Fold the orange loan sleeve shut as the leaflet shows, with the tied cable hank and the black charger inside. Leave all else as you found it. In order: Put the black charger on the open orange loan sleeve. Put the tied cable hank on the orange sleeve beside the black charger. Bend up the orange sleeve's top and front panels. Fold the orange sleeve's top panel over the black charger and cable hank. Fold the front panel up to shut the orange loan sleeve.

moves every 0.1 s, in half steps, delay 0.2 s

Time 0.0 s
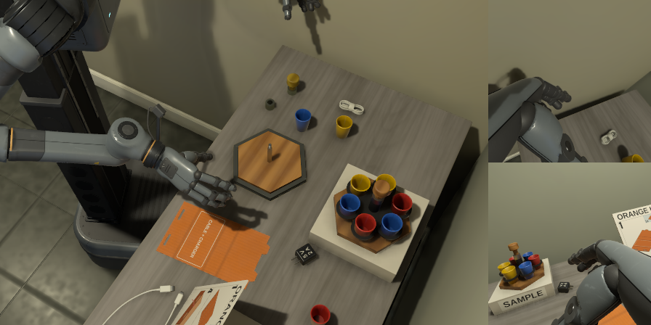C559 R476776406575563522542481411096t517487622i529606624m506607625r482607621e345729408 L529765524535565432436464432096t517513622i529394623m506393625r482393621e425748590

hold
Lm500502500
Lm500519499r501511501
Lm500544486r504542495
Li500501500m500555464r505563468
Lm500541457r504551449
Lr501523454
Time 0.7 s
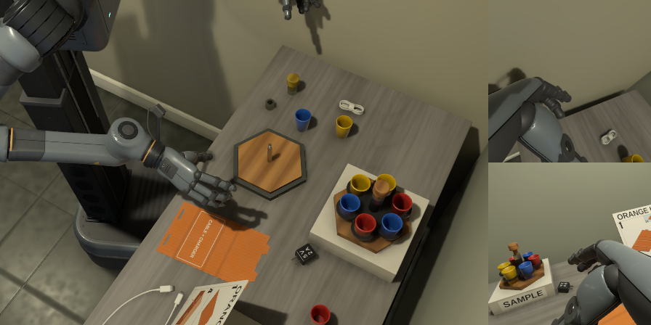C559 R476776406575563522542481411096t517487622i529606624m506607625r482607621e345729408 L529765524535564432436464432086t517513622i529394624m506427617r485422620e425748590

hold
Lm500502494
Lm500500495r500500497
Rm500498500
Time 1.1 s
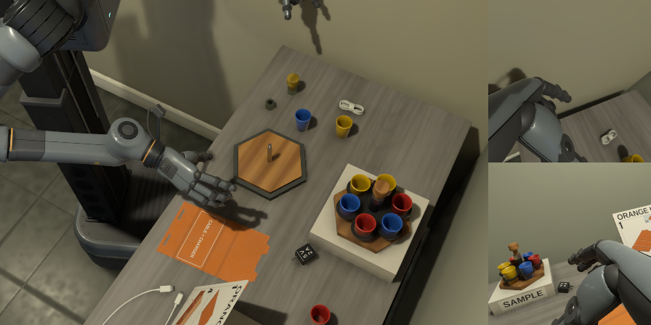C559 R476776406575563522542481411096t517487622i529606624m506607625r482607621e345729408 L529765524535564432436464432071t517513622i529395624m506456579r487460568e425748590

Rm500481499r501490501 Lr500500499
Rm500456486r504458495
Ri500499500m500445464r505437468
Rm500459457r504449448
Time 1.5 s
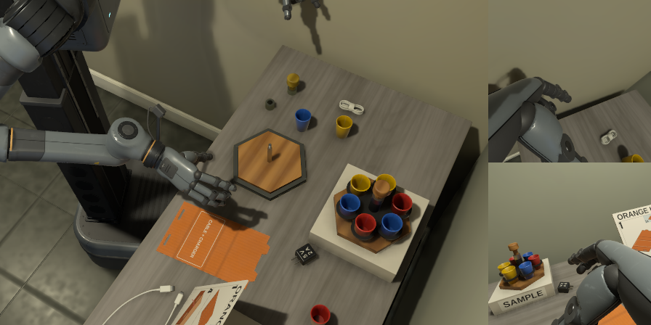C559 R476776406575563522542481411096t517487622i529606624m506595624r483600622e345729408 L529765524535564432436464432071t517513622i529395624m506456575r487460567e425748590

Rr501477454
hold
Rm500498494r500500492
Ri500499501m500500495 Li500501501
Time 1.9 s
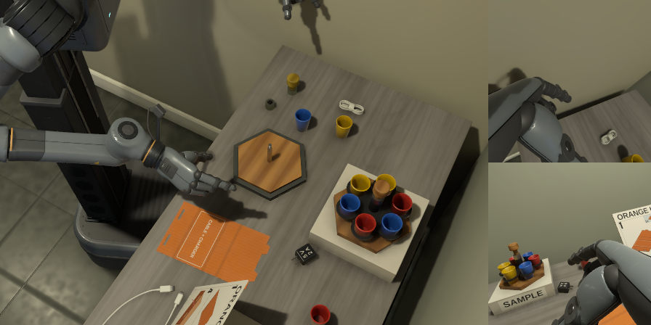C559 R476776406575563522542481411071t517487622i529605624m506544581r487540571e345729408 L529765524535564432436464432071t517513622i529395624m506456575r487460567e425748590

R506500494499500502500t500506502i499489502 L495504483496498505500t500494502i499511502
R519498483498502506500t500511502i498484502 L489512460488496510500t500489502i498517502
R531498473498504512500t500512501i499487500 L486520440481496517500t500488501i499514500
R539500467497506514500t500511500i499491499 L481526423477494522500t500489500i499509499e513528452
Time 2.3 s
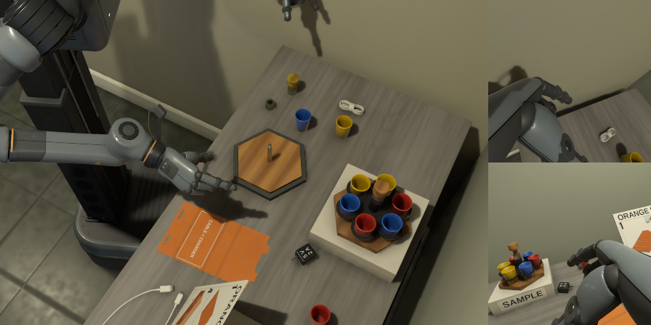C559 R477776406574563522542481412065t517490623i528598625m506544575r487540567e346729408 L529765522534564431437461433065t517510623i528402625m506456575r487460567e425748590

R543500464496506516500t500510500i500497500 L480526414474494525500t500490500i499508500e512530443
R542498466496506518500t500503500i500496500 L481528412473494527500t500489500e513526441
R541496468498506518500t500511500i499487499m500500498r500500498 L489526413473492527500t500495500e518522438
R539498467498506518500t500501500i500499500m500499500r500501500 L501526415476490525500t500497500e526518435
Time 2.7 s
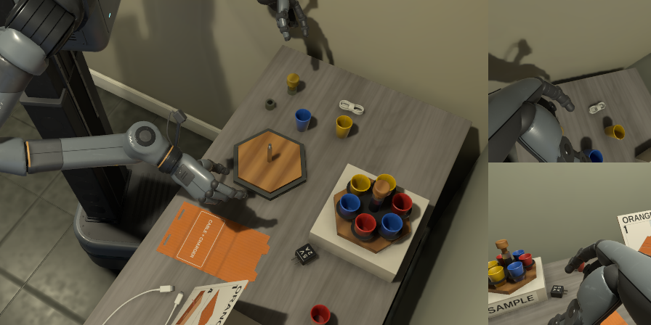C559 R485775398568571518541483410045t517504624i527587625m506544575r487540567e355731397 L524770505528556422448440439043t517495624i527416625m506456575r487460567e428753580

R536498471498506518500t500510500i499494500m500500499r500500499 L527524418481490523500t500498500e555502448
R529498479500504517500t500498500i501506501m500500501r500500501 L559520430488490521500e592478469
R519500490501504515500 L585512454496490516500t500501500i500502500e610462478
R509500499502502511500 L600504477505490510500t500497500i500506499m500500499r500500499e611448481
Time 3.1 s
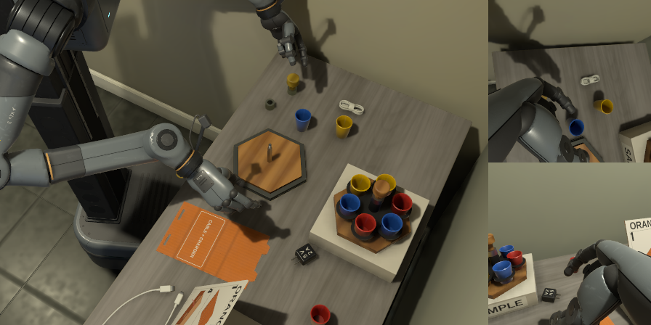C559 R493775391558580514539488409034t517512624i527580625m506544574r487540566e370730386 L529776485524548415467422447036t517490624i527419625m506456575r487460567e440755566

R507498498504502508500 L601498492516492504500t500499500i500500499m500501500r500500501e609436482
R512498491506502506500 L594494498524492498500i500498500m500500501r500500501e608422484
R521500482509500505500 L578492501532492494500m500500501e593422485
R531500473508498503500 L556492503534492493500e571432481
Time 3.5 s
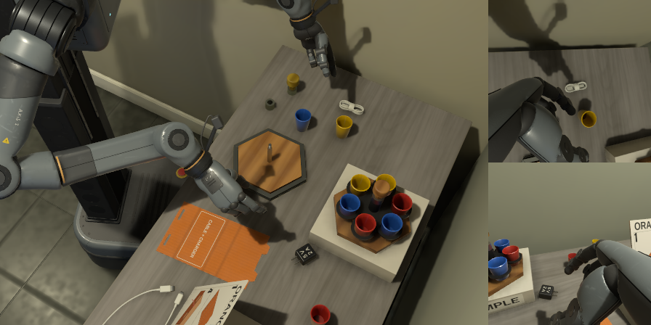C559 R495775390553584515538493408040t517507624i527585626m506544575r487540566e373730383 L547777481526555420473425440033t517489624i526421625m506456575r487460567e458746563

R537500469508498503500 L535494504535494491500r500500499e551442482
R537498469508498501500 L518494504534496489500e540450483
R538498467506498500500 L509494505534496489500e534454483
R540500466507500498500 L502494507536496490500e531456479
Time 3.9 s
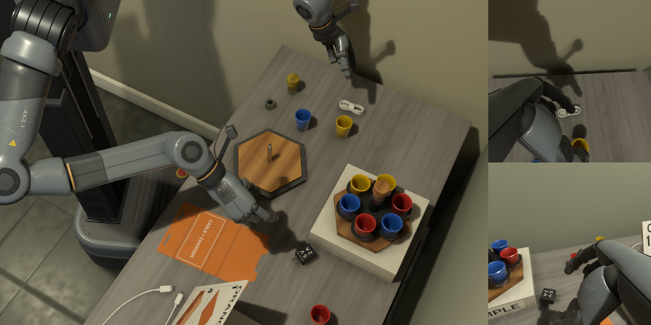C559 R502775385551584521539499408040t517507624i527585626m506544575r487540566e379729380 L559776482533571437473444422035t517489624i527419625m506456575r487460567e474731559

R540500466507500498500 L501496504536498490500e528458474
R540500466507498498500 L501498503535498491500e526460469
R541500464506498500500 L501496503533496491500e524460464
R540500466506498500500 L501496504533496491500e518464462
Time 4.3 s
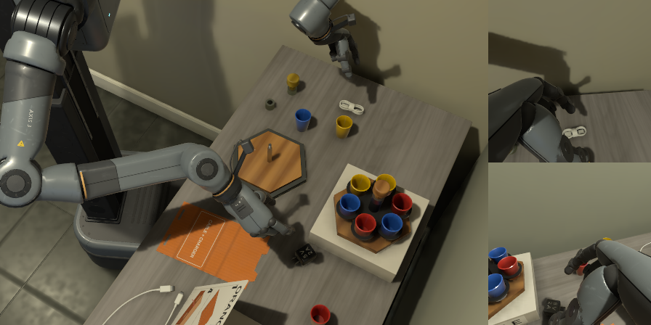C559 R511775378551582526540504408040t517507624i527585626m506544575r487540566e386728378 L560776485541581458471468410035t517489624i527419625m506456575r487460566e481722555

R530498475 L499496504526498492500
R512498490503500499500
R501498498
hold
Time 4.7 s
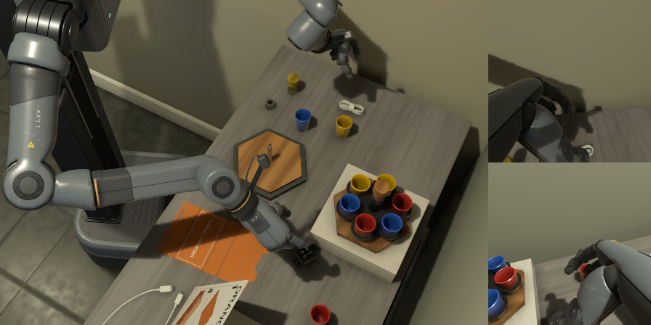C559 R518775371551581530541508409040t517507624i527585626m506544575r487540566e393727375 L560775486547585476472489405035t517489624i527419625m506456575r487460566e484715548

L500500500500500500500
hold
R500502500
hold
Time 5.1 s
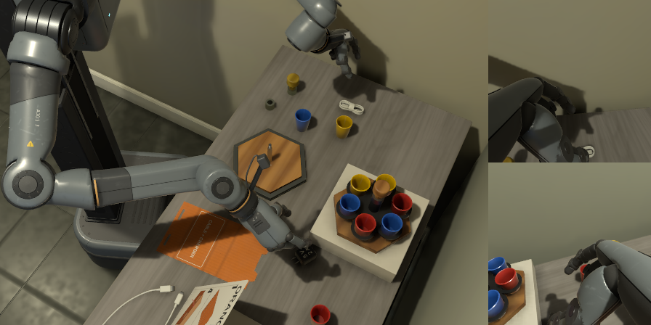C559 R518775371551580530541508409040t517507624i527585626m506544575r487540566e393727375 L560775486547585477472489405035t517489624i527419625m506456575r487460566e484715547

R499502502
hold
hold
hold
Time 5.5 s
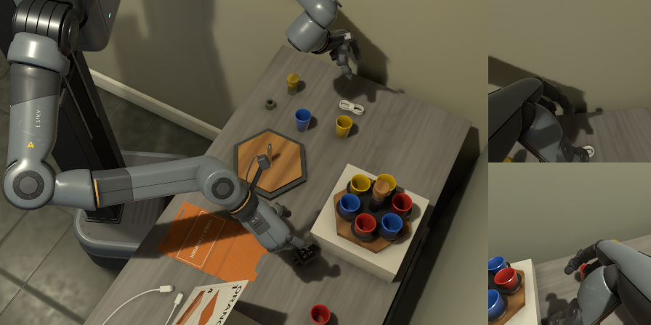C559 R518776372551580530541508409040t517507624i527585626m506544575r487540566e393727376 L560775486547585477472489405035t517489624i527419625m506456575r487460566e484715547

hold
R500508500e501504496 L500508500e503502499
R500522500e501518496 L499522502e503516499
R500536500e501534498 L499536502e500534500
R500546500e499544502 L500548500e499544497
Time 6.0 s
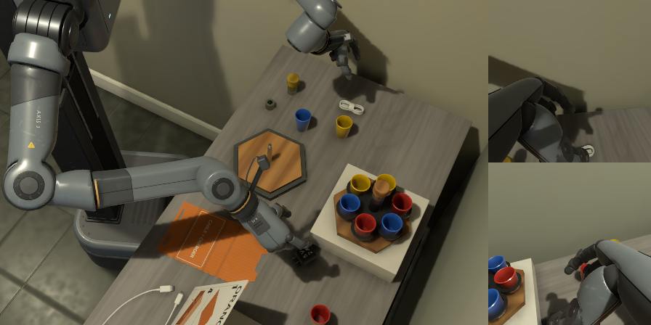C559 R518777372551580530541508409040t517507624i527585626m506544575r487540566e393728375 L560776486547585477472489405035t517489624i527419625m506456575r487460566e485715547

R500550500e499546504 L500550500e499544496
R500546500e499544502 L500546500e499542497
R500538500e500540500 L500538500e501540498
R500536500e500540500 L498538499e500540500
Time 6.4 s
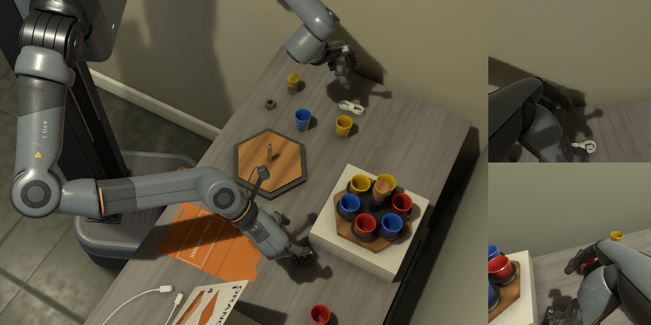C559 R518787371551581530541508409040t517507624i527585626m506544575r487540566e393736376 L560787486547585477472489405035t517489624i527419625m506456575r487460566e485723546

R500538500e500540500 L500538500e500540500
R500540500e500540500 L499542502e500540500
R500538500e500538500 L500538500e500538500
R499536502e500538500 L500536500e500538500
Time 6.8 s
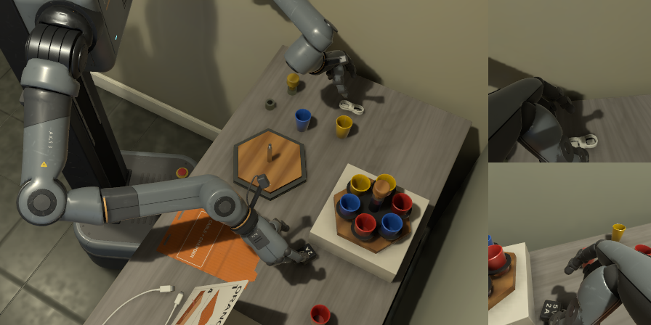C559 R518796371551580530541508409040t517507624i527585626m506544575r487540566e393745376 L560795486547585477472489405035t517489624i527419625m506456575r487460566e484732546

R499538502e500538500 L500536500e501538498
R500536500e501538498 L499536502e500538500
R500526500e499532496 L500526500e503534503
Re499518496 L500512500e503520503
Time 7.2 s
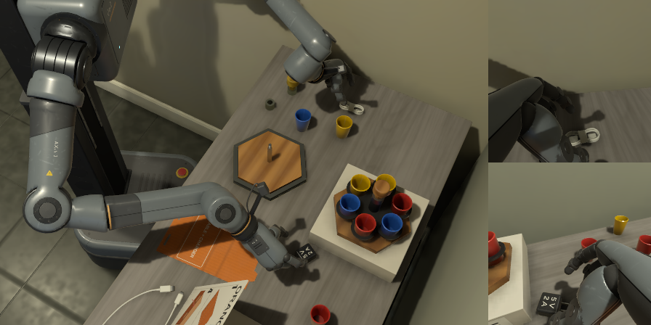C559 R518804372551580530541508409040t517507624i527585626m506544575r487540566e393753376 L560803486547585477472489405035t517489624i527419625m506456575r487460566e484740546

hold
hold
hold
R500502500
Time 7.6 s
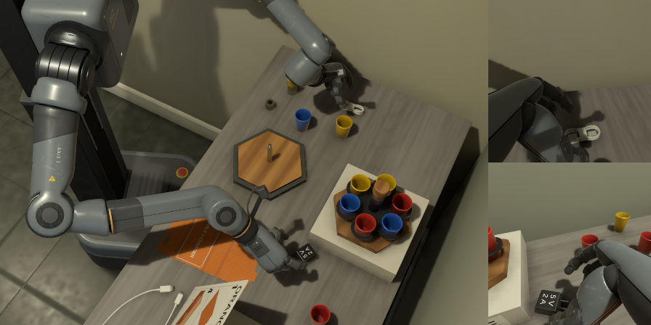C559 R518806371551580530541508409040t517507624i527585626m506544575r487540566e393758375 L560806486547585477472489405035t517489624i527419625m506456575r487460566e485745547

R502504501 L500504500
R509518505 L505518504500498500500
R519536511498498499500 L512536507e502496482
R525546513 L516548508502496501500e501492473
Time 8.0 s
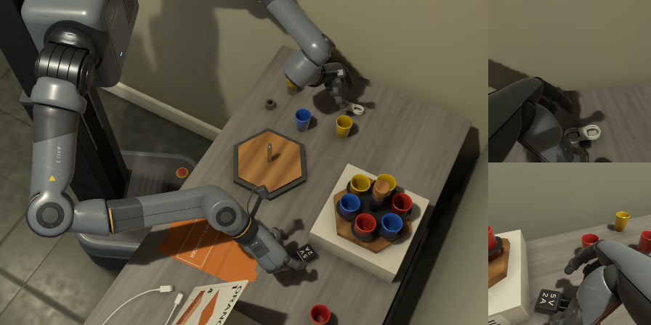C559 R518807372551580530541508409040t517507624i527585626m506544575r487540566e393758375 L560806486547585477472489405035t517489624i527419625m506456575r487460566e485745547

R525548513500498500500 L516548508e500496470
R520540509 L513540505500498500500e499500474
R512528507500498500500 L510528502e497500478
R509522505 L508522501e497500480
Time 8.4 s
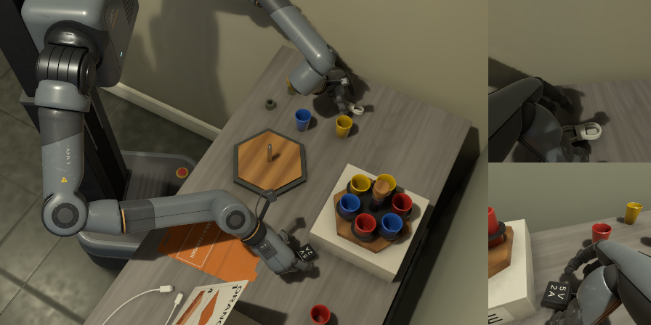C559 R523816374551581530542507410040t517507624i527585626m506544575r487540566e398764379 L564816488547585478474490404035t517489624i527419625m506456575r487460566e485744542

R507524505 L506522500e497500480
R508524503 L506522500e499500478
R509522503 L507522498
R506516502 L505520498499500502500
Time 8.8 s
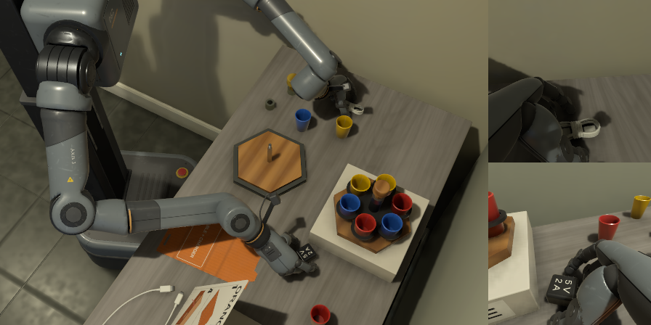C559 R525822375550581531543507410040t517507624i527585626m506544575r487540566e401767381 L565821488548585478475490404035t517489624i527419625m506456575r487460566e484744537

Ri500502500
Rt500504500i500497500m500500499r500500499
Rt500509500i500493500m500500497r500500497 L504520499
Rt500512499i499490499
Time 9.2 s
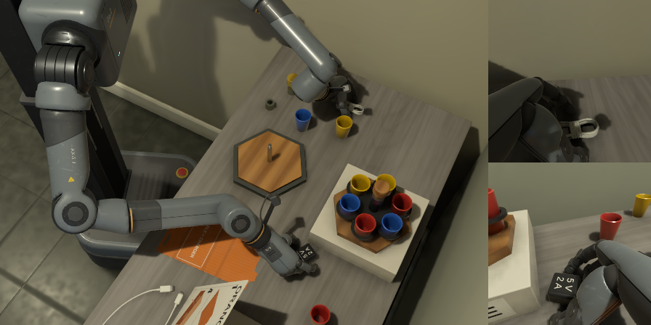C559 R526822375551580531543507410041t518507624i527585626m506544575r487540566e402768382 L566821488549585480475491404035t517489624i527419625m506456575r487460566e484744534

Rt499511499i499489499m500500497r500500497 L503518499t500498500i500502500
R504504501t499513498i499488498m500500497r500500497 L501508496t499493500i499508500
R503496499t499513498i499489498m500500497r500500497 L499500496t500489500i499512500
R501494498t499513498i499490498m500500497r500500497 L500496494t500489500i499512500e504490506
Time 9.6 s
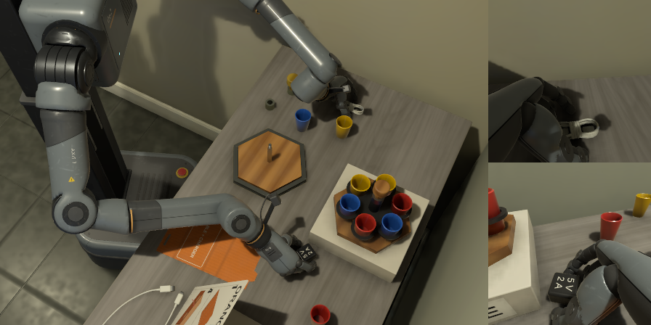C559 R526823376551580531543507410028t519515623i526576625m506544571r487540563e402769382 L566821488549585480475492404034t517488624i527420625m506456575r487460566e484744534

Rt500510499i499491499m500500497r500500497 Lt500490500i499512500
Rt501510499i499490498m500500497 Lt500490500i499512500
Rt502508499i499492499m500500497r500501498 L497500501t500490500i499512500
Rt502505500i500495500m500500497 Lt500489500i499507500
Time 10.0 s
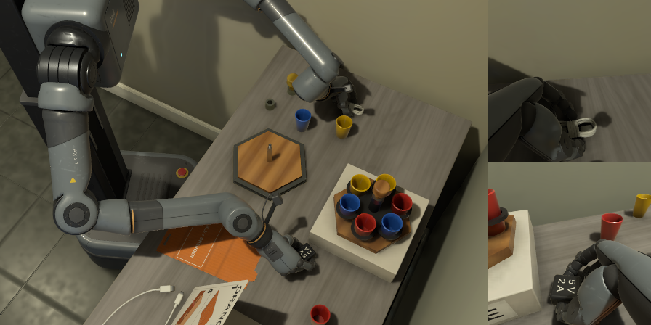C559 R526822376551581531543507410018t516523623i526571624m506544567r487540559e402768382 L566821487548585479475490404014t517475624i525433625m506456575r487460566e485743535

Rt502503500i500496500m500501498r500501499 Lt500494499i499508498m500500499
Rm500501500r500501500 Lt502487496i499515495m500500497r500500498
Rm500500501 Lt502481494i498521493r500500497
Rt501506500i499494499 Li498521493m500500497r500500497
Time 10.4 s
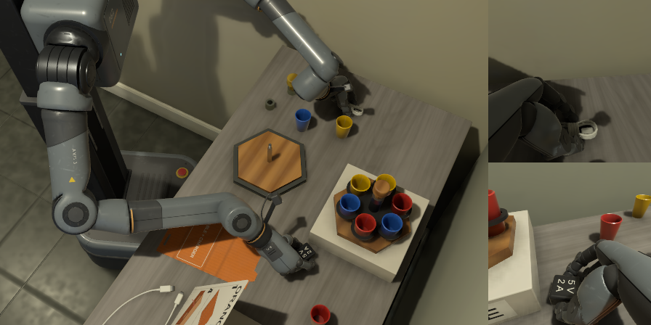C559 R526822376551581531543507410019t517522623i526571625m506545564r487542557e401768382 L566820487548585478475490404011t516474625i525436626m506456575r487460566e485742535

Lm500500497r500500497
Lm500500497r500500497
L498502499m500500497r500500497
R500490500 L498492499m500500497r500500497
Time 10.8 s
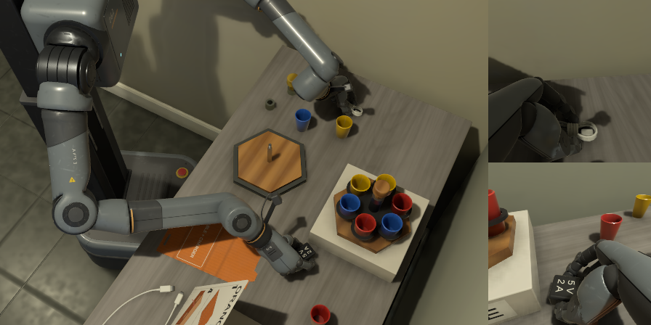C559 R526822376551581531543507410019t517522624i526571625m506544565r487542558e401768382 L566820487548585478475490404009t514473624i525438626m506456571r487460562e485742535

R500476500 L497478501m500500497
R494458498 L495458502m500500497r500499498e514470520
R487446495 L490444503m500500497r500499498e515464529
R485436495 L489434502m500500497
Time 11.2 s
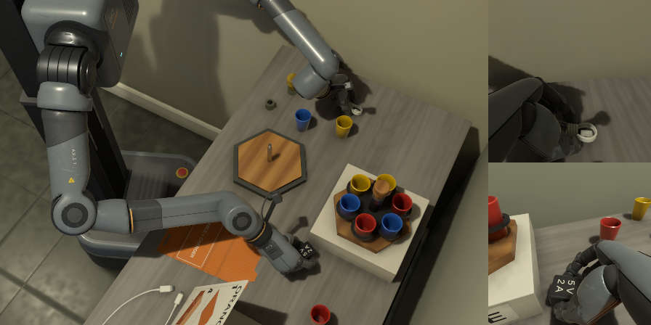C559 R526819376551581531543507410019t517522624i526571625m506544565r487542558e401767381 L565817487547585478475490404009t513472624i525439626m506456567r487460559e485741536

R485436495e484460475 L487434502m500499498r500499499
R490458498 L491456501r500499499
L497484501r500499499
R500500500 Lr500499499
